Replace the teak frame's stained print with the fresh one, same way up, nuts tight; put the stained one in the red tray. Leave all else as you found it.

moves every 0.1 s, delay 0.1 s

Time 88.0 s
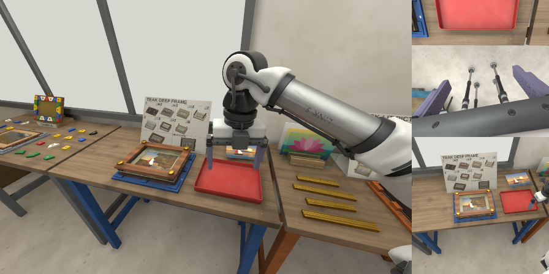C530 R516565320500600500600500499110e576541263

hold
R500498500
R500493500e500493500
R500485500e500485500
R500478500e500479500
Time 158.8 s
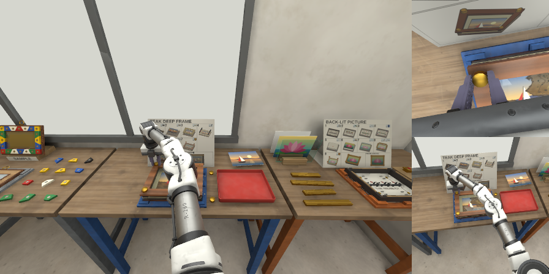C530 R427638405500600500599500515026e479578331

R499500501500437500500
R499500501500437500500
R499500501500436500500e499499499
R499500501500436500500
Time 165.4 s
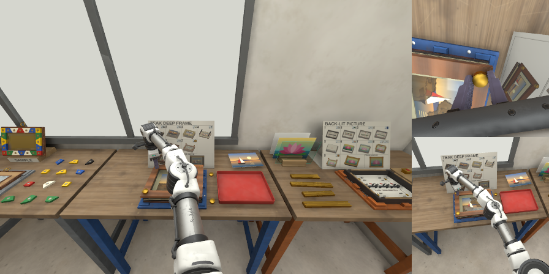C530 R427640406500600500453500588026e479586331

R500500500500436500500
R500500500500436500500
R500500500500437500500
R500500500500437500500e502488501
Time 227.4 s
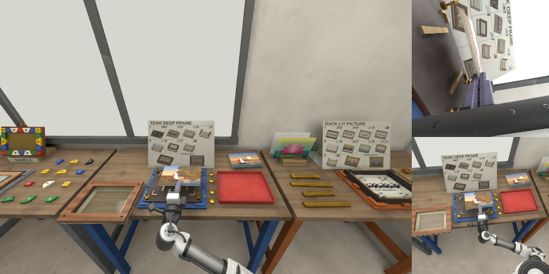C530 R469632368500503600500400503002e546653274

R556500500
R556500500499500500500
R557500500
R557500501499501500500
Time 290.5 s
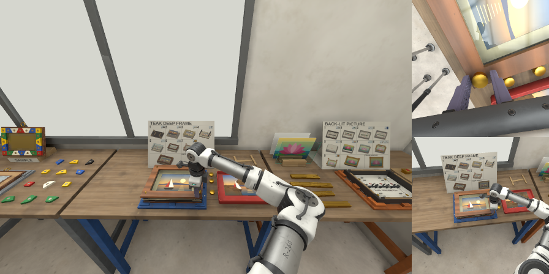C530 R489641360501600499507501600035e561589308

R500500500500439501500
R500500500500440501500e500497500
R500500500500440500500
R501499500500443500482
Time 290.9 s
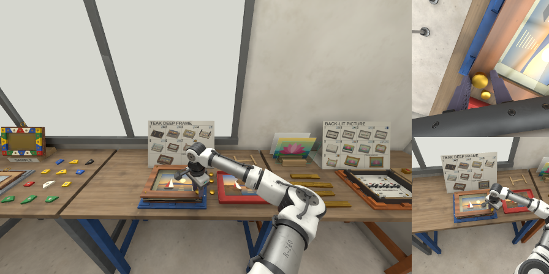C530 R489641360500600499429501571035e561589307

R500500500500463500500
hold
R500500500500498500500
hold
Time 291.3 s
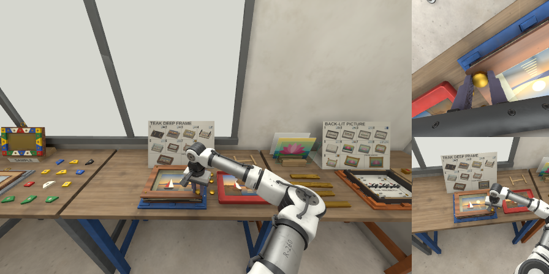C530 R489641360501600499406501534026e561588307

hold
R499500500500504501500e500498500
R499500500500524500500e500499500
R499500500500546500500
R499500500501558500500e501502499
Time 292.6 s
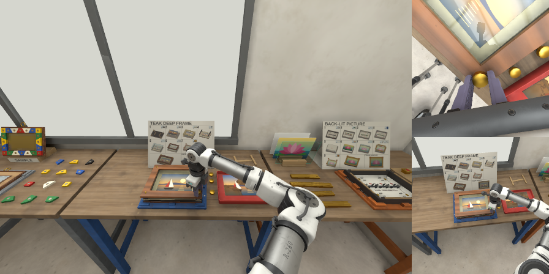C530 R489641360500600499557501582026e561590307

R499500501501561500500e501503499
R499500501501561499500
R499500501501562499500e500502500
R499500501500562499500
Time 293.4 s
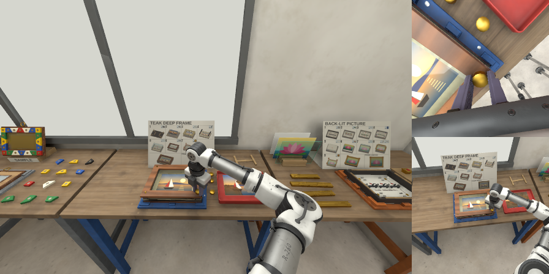C530 R489641360500600499573499431026e561594307

R500500501500558499500
R500500501500538500500
R500500501500516500500
hold
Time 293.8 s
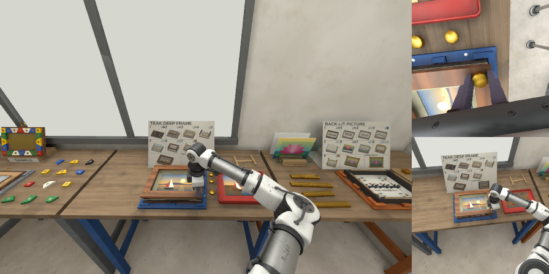C530 R489641360500600499506499400026e560596307

hold
R500500501500501500512
hold
hold
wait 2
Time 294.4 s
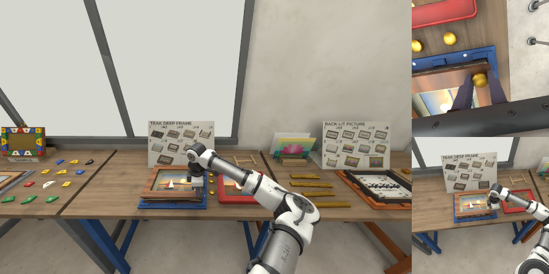C530 R489641360500600499505499400028e560596307

hold
R500498500500497500500
R501488500500479500500e500489502
R502477502500459500500e501483502
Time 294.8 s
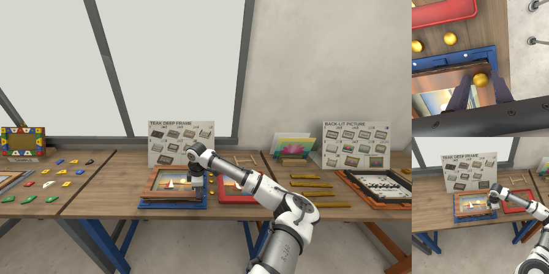C530 R489641361500600499508499400038e560594307

R508477506500448501503e503482500
R515484510500446501500e505487497
R521492514500446500500e505493496
R524496517500446500500e504497496
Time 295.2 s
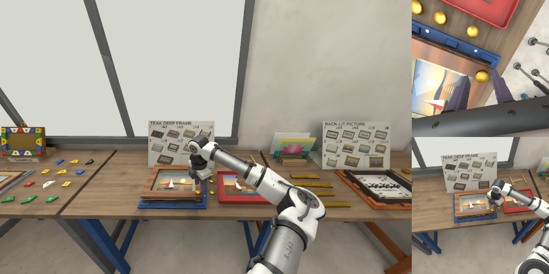C530 R492633363500600499565500424038e562589307

R524501518500446500500e504498496
R523506516500445500500e504499496
R519511513500445500500e503501497
R515515511500446500500e503505496
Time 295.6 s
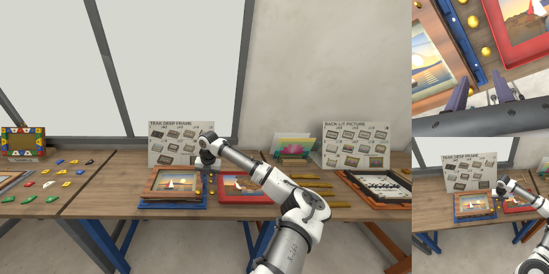C530 R501633370500600499600500491041e563588306

R510522507500446501500e502508497
R505529503500447500500e502509497
R502536501500452500500e501513497
R500535500500460500500e500515497
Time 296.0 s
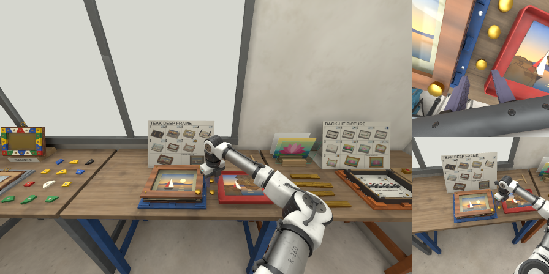C530 R506642373500600499578501562041e564591304

R500524499500476500500e500510498
hold
hold
hold
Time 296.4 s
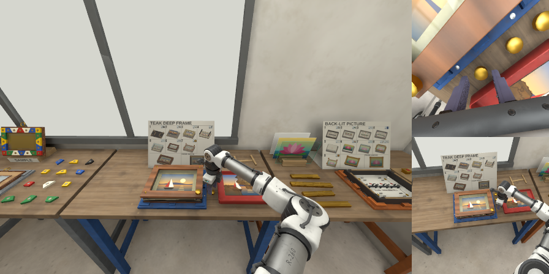C530 R506652373500600499550501587041e564595304

hold
R500502500500488500500
R500503500500475500500
R500504500500470501500
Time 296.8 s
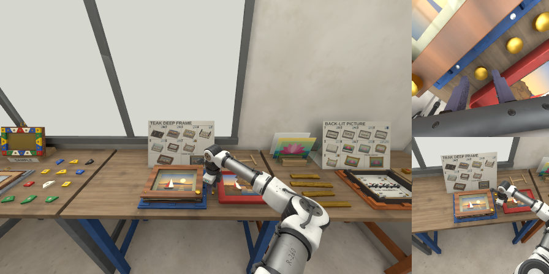C530 R506652373501600499540501592041e564595304

R501505500500472501500
R501508500500477500500e501499499
R500510500500483500500e500499500
R500510500500491500500
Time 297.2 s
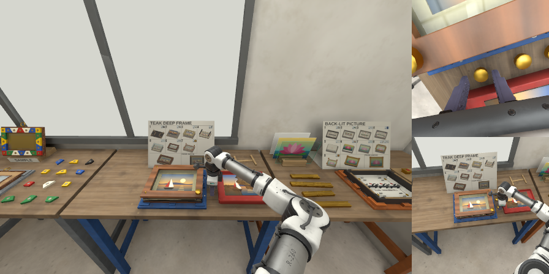C530 R506654373500600499508501600041e564595304

R500509500500497500480
hold
hold
hold
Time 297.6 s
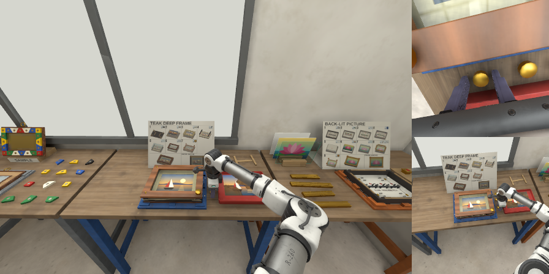C530 R506658373500600499499501600035e564596303

hold
hold
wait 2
R500480500500498500500
R500460500500494500500
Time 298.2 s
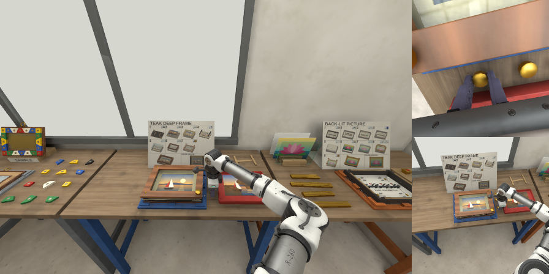C530 R506658373500600499500501600026e564596304

R500447501500482500500
R498450500500469500500e501472502
R491456499500462501500
R481465498500460501500
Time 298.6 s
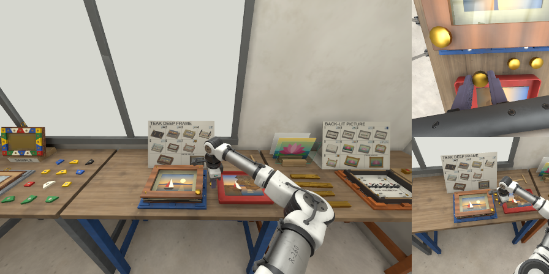C530 R506640373500600500476501597026e564588304

R466478496500460500500e485488516
R454488494500460500500e479492521
R445496492500459500500e474497523
R442499492500460500500e469499525
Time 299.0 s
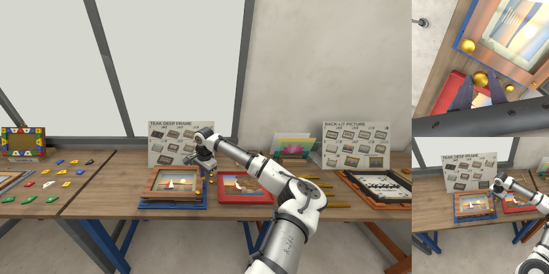C530 R493629371500600499427501568026e559582310

R440500491500460500500e466499525
R440500491500460501500e464500524
R440500491500460501500e461500523
R440501492500460501500e458500522
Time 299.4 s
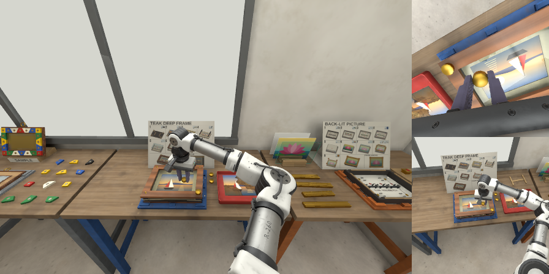C530 R469629367501600500401501517026e545581320

R440501491500460501500
R440500491500460501500
R442500492500460500500
R446501493500460500500
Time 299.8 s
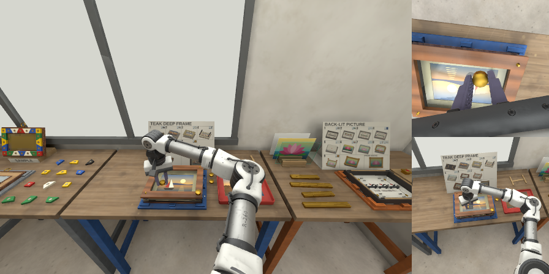C530 R445630364500600499408500461026e527582329

R460505494500460501500
R476507496500463501500e481499504
R490505498500476501500e493497502
Re498498500
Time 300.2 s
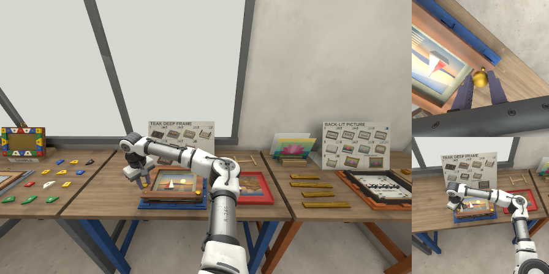C530 R428631361501600499443499418026e513583332

R500500500
R500500501500500500500
hold
hold
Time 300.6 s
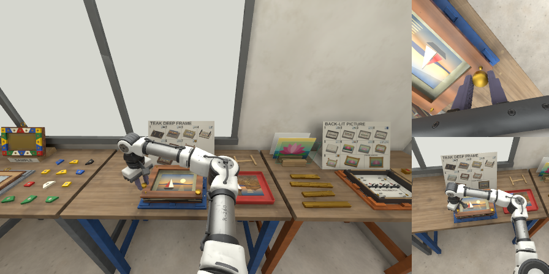C530 R427631361500600499450499414026e512582332

R501507499
R501514499
R500517499
R500516500
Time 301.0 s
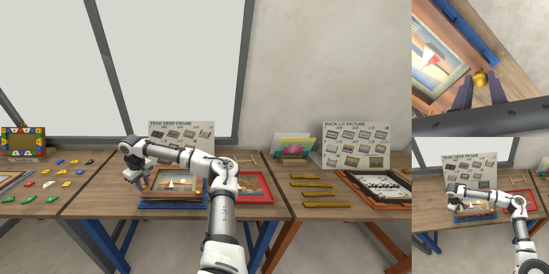C530 R427634361500600499450499413026e512584332

R500512499
R500508500
R500505500
R500504500
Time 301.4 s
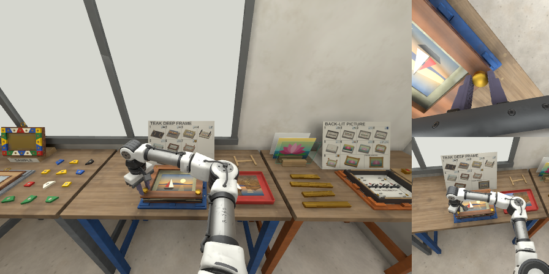C530 R427639361500600499450499413026e512587332

hold
R500501500
hold
R500500500
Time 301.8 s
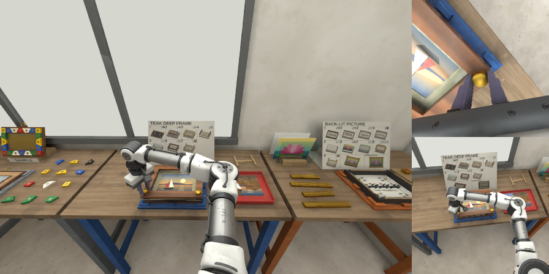C530 R427640361500600499450499414026e512587332

R500500500500504500500e501496500
R500501500500524500500e501497500
R500501500500547500500
R500502500500560500500e500503500
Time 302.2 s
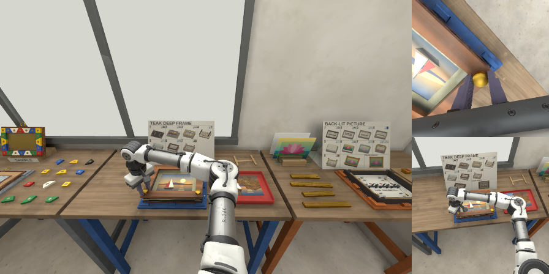C530 R427640361500600499439499421026e512586332

R500502500500563499500
R500502500500563499500e499503500
R500502500500563499500
R500502500500563499500e499502500
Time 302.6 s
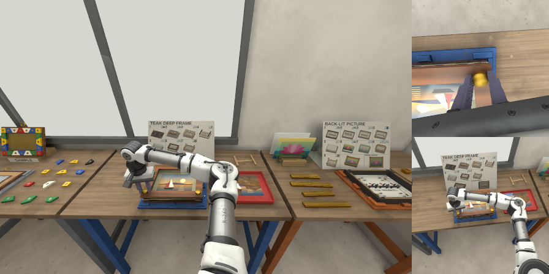C530 R427640361500600499400500506026e512588332

R500502500500563499500
R500502500500563499500e500500500
R500502500500563499500
R500502500500563499500
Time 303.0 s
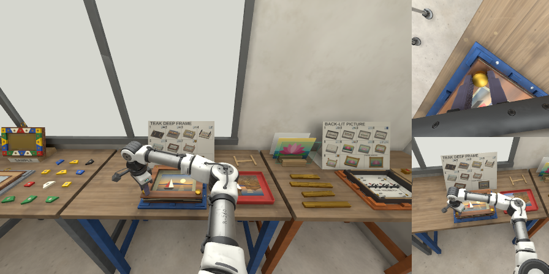C530 R427640361500600500442500581026e512588332

R499502500500563499500e498503500
R499502500500563500500
R499502500500563500500e499503500
R499502500500563500500
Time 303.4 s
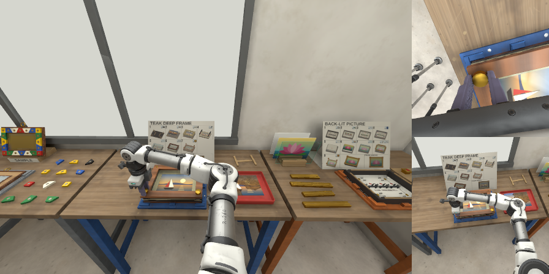C530 R427640361500600500516500599026e512590332

R499502500500563500500e499504500
R499502501500563500500
R500502501500563500500e498505500
R500502501500563499500
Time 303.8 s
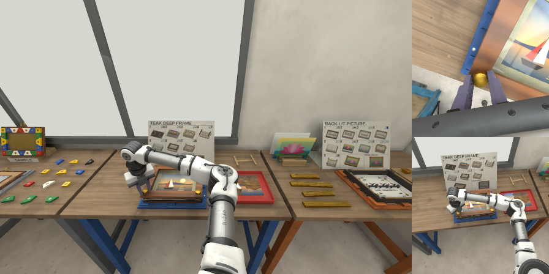C530 R427640361500600499587500550026e512591332

R500502501500563499500e498503500
R500502501500563499500
R500502501501563500500
R500502501501563499500e499508499
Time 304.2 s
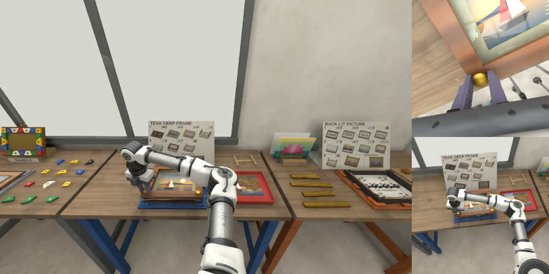C530 R427640361500600499593500464026e512593332

R500502500500563499500e498504500
R500502500500563500500
R500502500500559500510
R500501500500538499509e499505499
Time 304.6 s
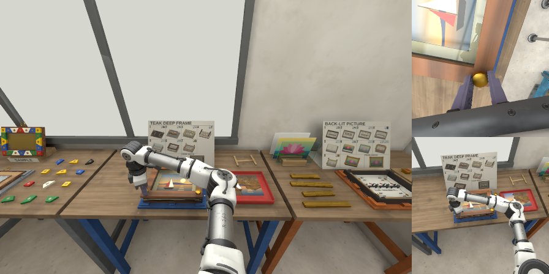C530 R427640361500600499530500405026e511596332

R500501500500515499500
hold
hold
hold
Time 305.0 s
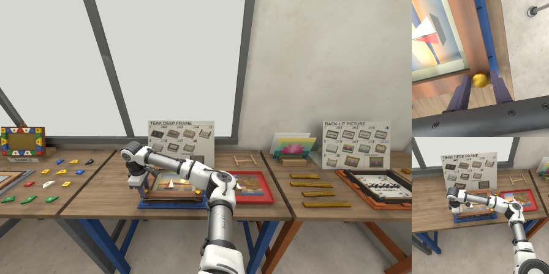C530 R427641361500600499497499400035e511597331

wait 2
R500500500500477500500
R500500500500453501500e502493501
R500500500500441501500
R501499500500440500500
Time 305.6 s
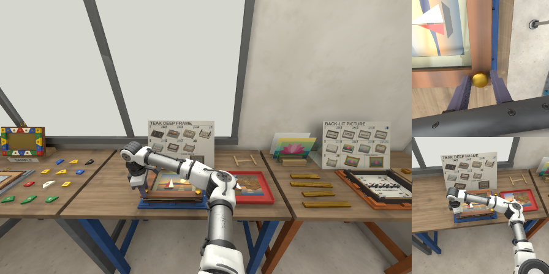C530 R427641361500600499528499404035e511596331

R500500500499440500500e500492501
R500500500499439500500
R500500501500439501500
R500500500500440501500e502497500
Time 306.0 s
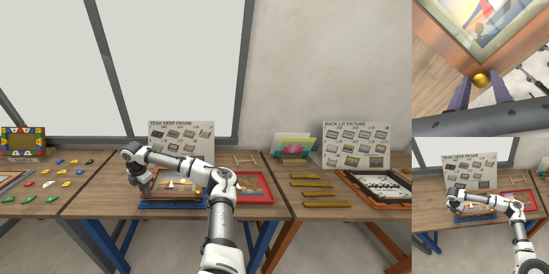C530 R427641361501600499591499458035e511593332

R500500500500440501500
R500499500500440500500e500492501
R500500500500439500500
R500500500500439500500
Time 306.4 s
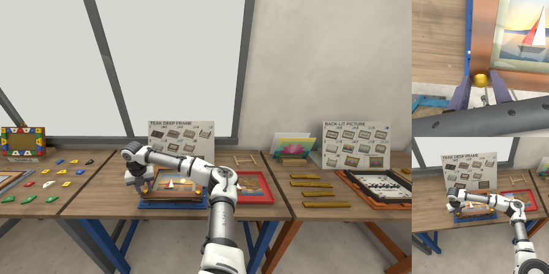C530 R427641361500600499591500541035e512592332

R500500500500440500500e501496500
R500500500500440500500
R500500500500440500500e502494500
R500500500499439501500
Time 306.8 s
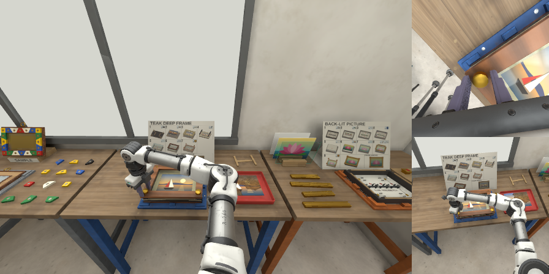C530 R427641361500600500529500596035e512590332

R500500501500439501500e502496500
R500500500500440500500
R500500500500440500500
R500499500500440500500e501495500
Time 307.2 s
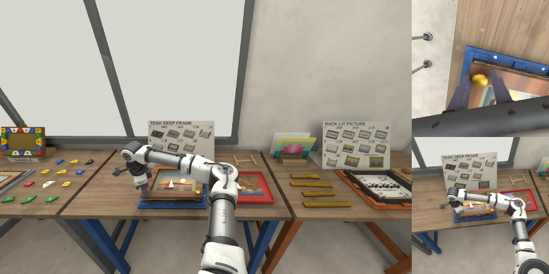C530 R427641361500600499447501584035e512589332

R501500500500439501500
R501500500500443501486
R500501500500463500500
hold
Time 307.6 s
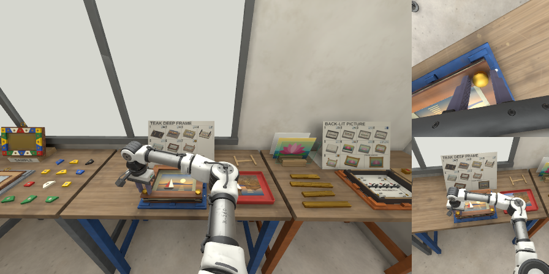C530 R427641361500600499401500516035e513588332

R499500500500498500500
hold
hold
R500499500500504500500e501496500
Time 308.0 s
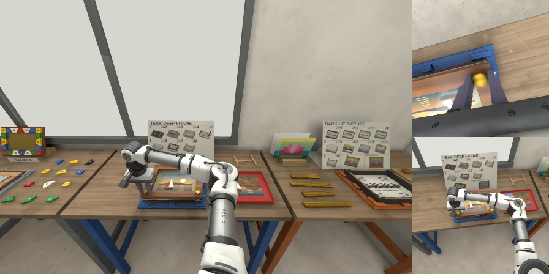C530 R427641361500600499400500504026e512588332

R500499500500524500500e501497500
R500499500500546500500
R500499500500558500500e500502500
R500500500500560499500
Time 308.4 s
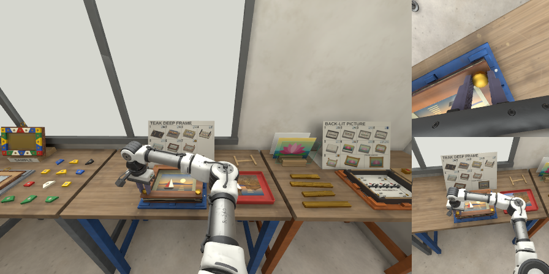C530 R427641361500600499406500535026e512588332

R500500500500560499500
R500500500500560499500e499502500
R499500500500560500500
R499500500500561500500e499502500
